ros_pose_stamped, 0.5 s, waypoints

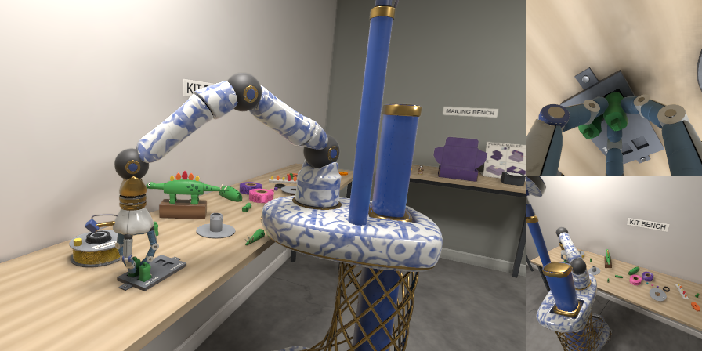R 478 382 37, 0 0 -100, 27 -96 0, 19, tips 0 -16 146, 15 8 146, -16 10 146. Base. Camera 30 1058 434, 19 -96 -20, -98 -21 6
pose: {position: {x: 0.4776, y: 0.3816, z: 0.0371}, orientation: {x: 0.991, y: 0.135, z: -0.001, w: 0.000}}
gripper: {position: 0.0189}
thumb: {thumb_x: 0.0000, thumb_y: -0.0165, thumb_z: 0.1463}
index: {index_x: 0.0147, index_y: 0.0082, index_z: 0.1459}
middle: {middle_x: -0.0163, middle_y: 0.0100, middle_z: 0.1462}
base: {forward: 0.0000, left: 0.0000, turn_left: 0.000}

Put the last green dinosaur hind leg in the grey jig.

pose: {position: {x: 0.4778, y: 0.3821, z: 0.0288}, orientation: {x: 0.991, y: 0.135, z: -0.001, w: 0.000}}
gripper: {position: 0.0036}
thumb: {thumb_x: -0.0005, thumb_y: -0.0086, thumb_z: 0.1415}
index: {index_x: 0.0050, index_y: 0.0024, index_z: 0.1392}
middle: {middle_x: -0.0052, middle_y: 0.0035, middle_z: 0.1390}
